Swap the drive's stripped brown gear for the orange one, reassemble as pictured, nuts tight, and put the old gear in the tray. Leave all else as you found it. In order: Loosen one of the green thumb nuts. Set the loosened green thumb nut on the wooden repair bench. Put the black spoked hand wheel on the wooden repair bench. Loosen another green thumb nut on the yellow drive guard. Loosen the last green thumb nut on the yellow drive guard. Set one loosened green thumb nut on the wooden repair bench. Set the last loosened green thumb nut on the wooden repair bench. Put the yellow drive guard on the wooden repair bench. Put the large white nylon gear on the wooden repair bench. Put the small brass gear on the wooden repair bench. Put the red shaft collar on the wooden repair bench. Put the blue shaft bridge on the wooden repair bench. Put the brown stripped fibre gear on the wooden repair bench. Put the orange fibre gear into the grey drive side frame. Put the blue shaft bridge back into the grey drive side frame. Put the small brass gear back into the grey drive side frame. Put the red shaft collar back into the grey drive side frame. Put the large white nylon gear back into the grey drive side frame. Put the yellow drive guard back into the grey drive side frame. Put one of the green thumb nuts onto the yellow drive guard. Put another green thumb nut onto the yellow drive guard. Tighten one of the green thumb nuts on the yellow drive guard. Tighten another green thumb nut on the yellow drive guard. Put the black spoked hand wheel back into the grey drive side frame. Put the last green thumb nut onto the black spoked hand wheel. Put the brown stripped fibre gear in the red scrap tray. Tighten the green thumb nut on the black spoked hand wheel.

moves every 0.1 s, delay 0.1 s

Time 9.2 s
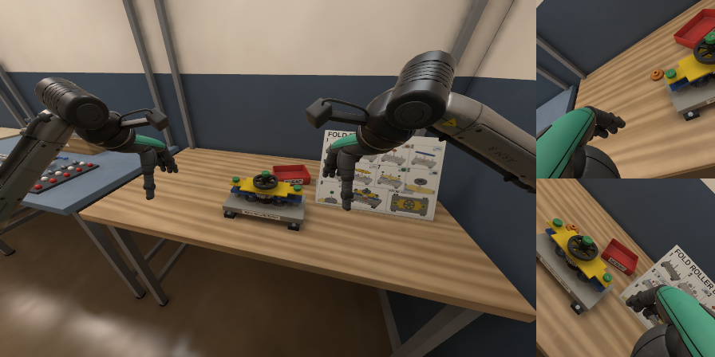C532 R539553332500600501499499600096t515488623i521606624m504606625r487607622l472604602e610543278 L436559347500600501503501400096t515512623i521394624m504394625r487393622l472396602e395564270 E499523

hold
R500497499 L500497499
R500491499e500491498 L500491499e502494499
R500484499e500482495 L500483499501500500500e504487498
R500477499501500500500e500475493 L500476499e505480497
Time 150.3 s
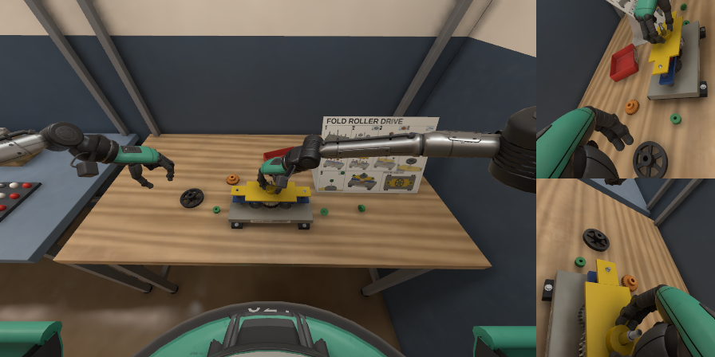C548 R504616347500600500418500557028t515524624i524567625m507568625r490541559l479540554e594537298 L418603342500600500424500435040t515481625i524426625m506425626r490460566l479461560e376535250 E500547

R499474500
R500475500r500501498l500501498
R500475500
R500477500e502487498
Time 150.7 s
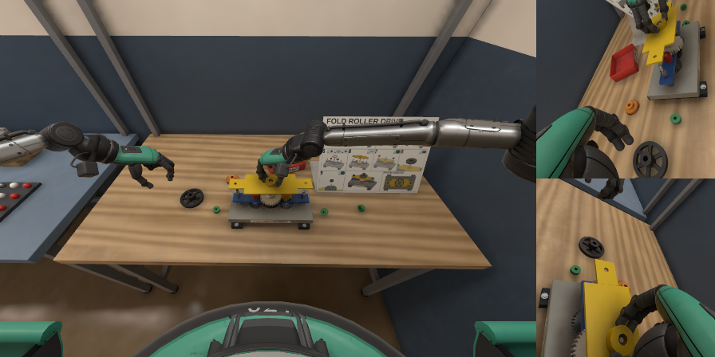C548 R504606347500600500418500557028t515524624i524567625m507568625r490542557l478541552e596533297 L418603342500600500424500435040t515481625i524426625m506425626r490460566l479461560e376535251 E500547

R500485500
hold
R500500499
hold
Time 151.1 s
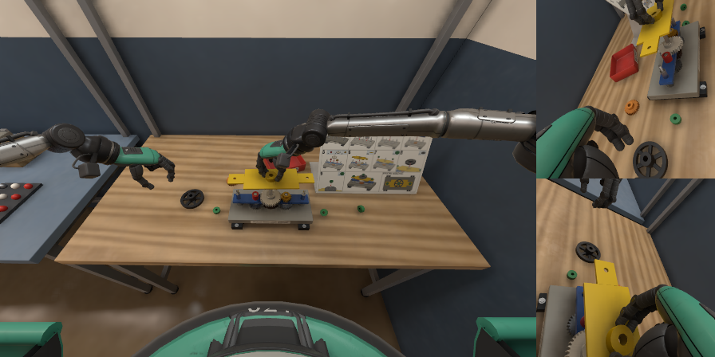C548 R504601347500600500418500557028t515524624i524567625m507568625r490542556l478542551e596530297 L418604342500600500424500435040t515481625i524426625m506425626r490460566l479461560e376535251 E500547

hold
hold
R507497497t503518496m499491497r499501500 L509499500m500501500
R515495494 L518499501
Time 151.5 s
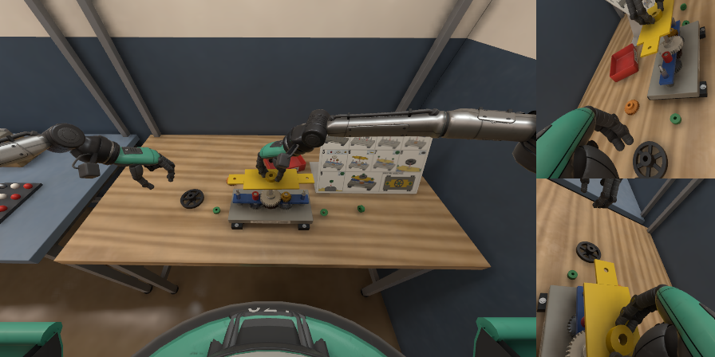C548 R504601347500600500418500557028t515524624i524567625m507568625r490542556l478542551e596530297 L419604342500600500424500435040t515481625i524426625m506425626r490460566l479461560e376535251 E500547

R524495491 L526498501
R530497489 L532498501
R536499487 L538498501
R540499485 L543498502
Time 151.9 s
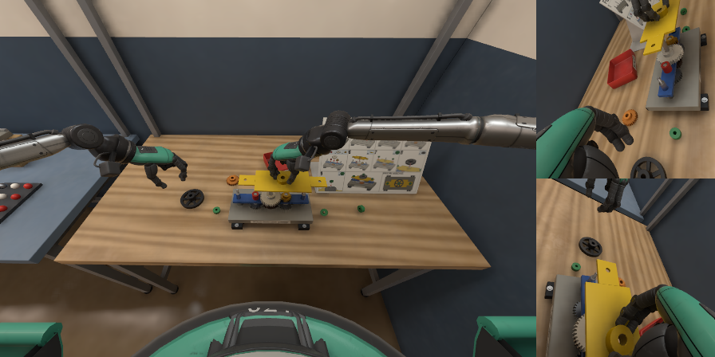C548 R515600343500600501418500557028t516524625i524567625m506568625r490543556l478542551e604530291 L430604342500600500424500435040t515481625i524426625m506426626r490460566l479461560e377535254 E500547

R545499483e531500465 L548498502e509496526
R548499482e532499460 L553498502
R550501482 L554497503
R550503482500501500500 L554497503
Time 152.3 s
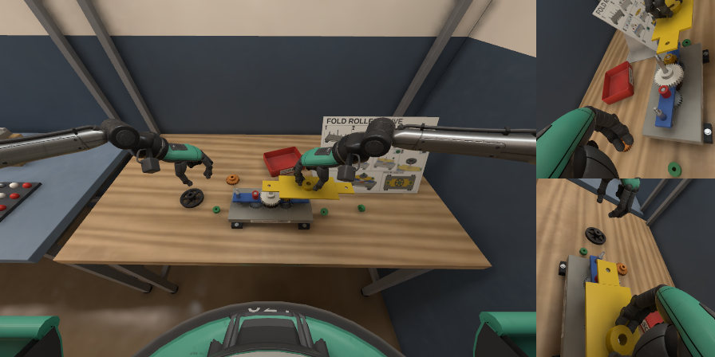C548 R534599336500600501418499557028t516524625i524567625m506568625r489543556l478542551e618530276 L451602344500600500424500435040t515481625i524426625m506426626r490460566l479461560e380533264 E500547

R549511482 L555498502
R546519482499500499500t501519495i498490498m500492497 L554498501e524494534
R545524483 L553498502
R544526483 L551498503
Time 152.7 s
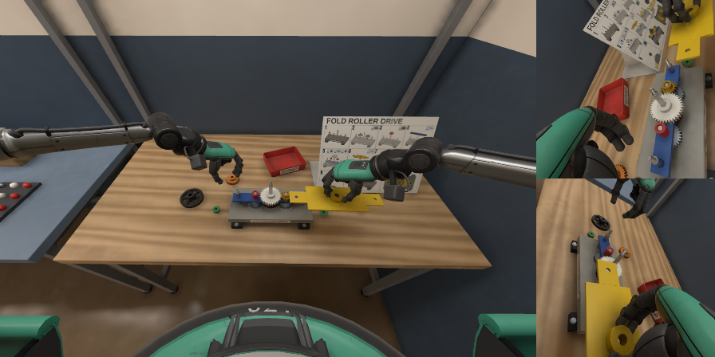C548 R554605329500600501418499558028t516524625i524567626m506568625r489543556l478542551e627534258 L473601345500600500424500436040t515481625i524426625m506426626r490460566l479461560e389531279 E500547

R542529484 L547498503
R538532485 L542499502
R533536487 L537499501e526497520
R529539489500501499500 L532500501
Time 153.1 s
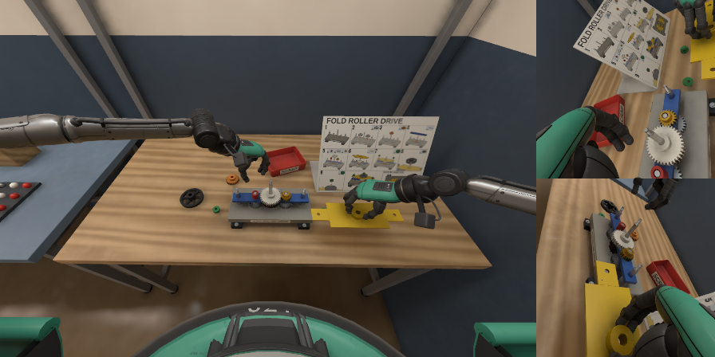C548 R571618322500600501418500558028t515524625i524567626m506568625r489543556l478542551e630537245 L493601346500600499424499436040t515481625i524426625m506426626r490460566l479461560e401531291 E500547

R525538490 L526501502
R522535491 L520503501
R516530494 L511501501
R510528495 L504500499
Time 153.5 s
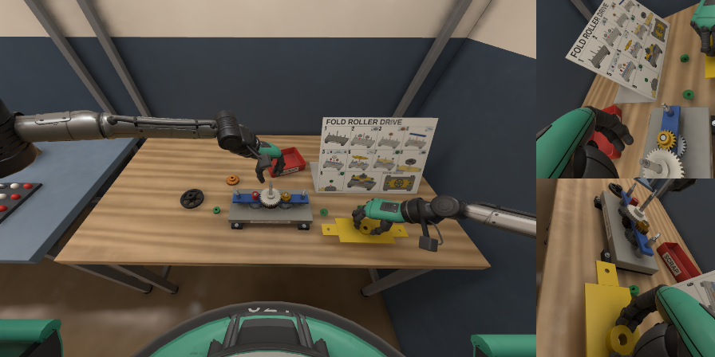C548 R581635319501600501419500559028t515524625i524567626m507568625r489543556l478542551e630538244 L503602347500600500423500436040t515481625i524426625m506426626r490460566l479461560e410531297 E500547

R504524497
R501520499
R500515500
R500510500
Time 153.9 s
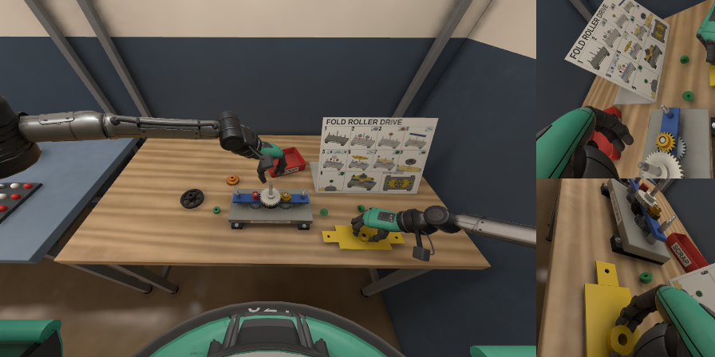C548 R583645318501600501419500558028t515524625i524567626m507568625r489543556l478542551e629541249 L504602347500600500424500436040t515481625i524426625m506426626r490460566l479461560e411532298 E500547

R500504500
R501503499
L500500501
hold
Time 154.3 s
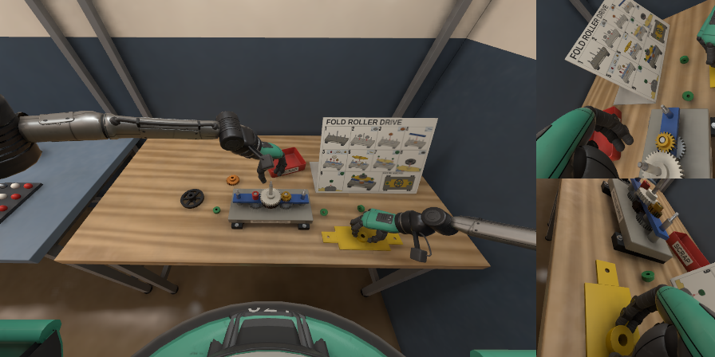C548 R583646319501600501419500559028t515524625i524566626m507567625r489543556l478542551e629542251 L504602347500600500424500436040t515481625i524426625m506426626r490460566l479461560e411532298 E500547

hold
hold
R501502499t500510498i499495499m500496499 L501516500
R501500499t500499500i500499500m500499500 L501532500
Ri500501500m500501500 L500538500
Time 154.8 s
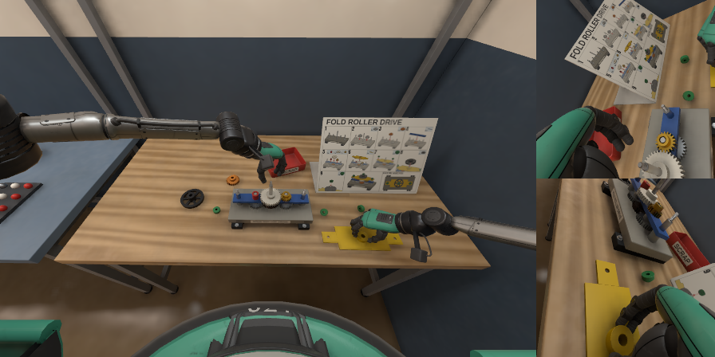C548 R583646319500600501419500559029t515524625i524567626m507568625r489543556l478542551e629542251 L504604347500600500424500436040t515481625i524426625m506426626r490460566l479461560e411533298 E500547

R500500500500499500500t500498500i500502500m500502500 L500533501e506514503
R500500499500500500500t500499500i500503500m500502500 L500528500
R500499499t500498500i500503500m500503500 L501523499
R500494500t500495500i500510500m500506500r500499504l500499503 L501517500
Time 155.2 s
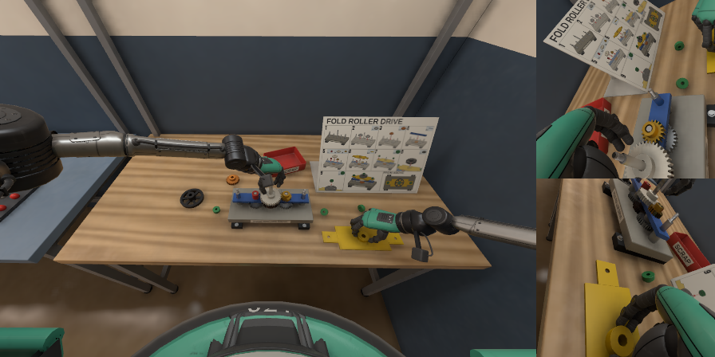C548 R583645318501600501419500558033t515521625i524568626m507570625r489543556l478542551e629541250 L504618347500600499423500436040t515481625i524426625m506426626r490460566l479461560e414539299 E500547

R500486501500501500500t500496500i500508500 L500514500
R499477504500504500500t500498500i500505500r500498507l501498506 L499508500
R496470507500508500500l501499503
R492465515500511500500i500499500r500501503l501498503
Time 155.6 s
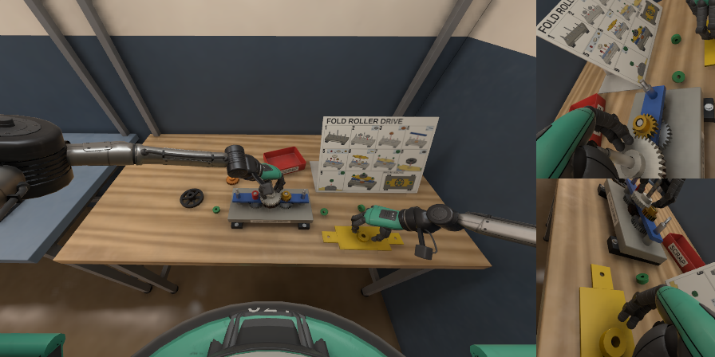C548 R583640319501600501420500560044t515517625i524577626m507575625r490541560l478540554e630540246 L504624347500600500424500436040t515481625i524426625m506426626r490460566l479461560e415543299 E500547

R490463522500512500500r500500502l501499503
R488461527499513500500r500500502
R487459529499514500500
R487460527500513501500r500500501l500500501
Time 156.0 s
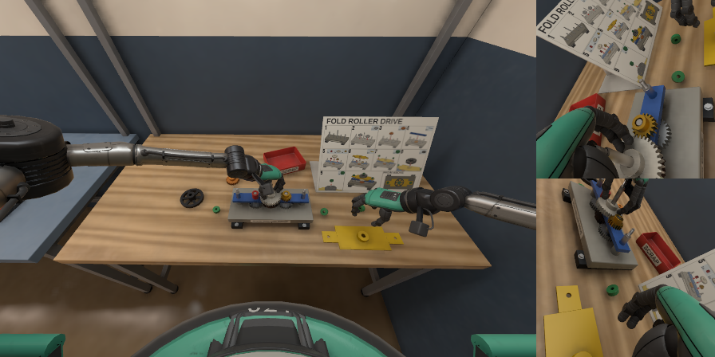C548 R579625327501600501431500573044t515517625i524576626m507576625r490541564l479539558e630538245 L504624347500600500424500436040t515481625i524426625m506426626r490460566l479461560e415543299 E500547

R488464524500512501500r500499501
R490469521500511500500
R491473518500509500500
R492478515500507500500e499493511
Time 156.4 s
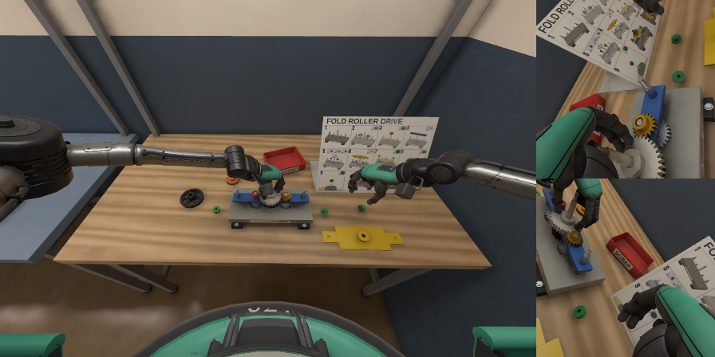C548 R574610337500600500446500584044t515517625i524576626m507576625r490540566l479539559e629536249 L504624347500600500424500436040t515481625i524426625m506426626r490460566l479461560e415543299 E500547

R494482512500506500500
R497489507
hold
hold
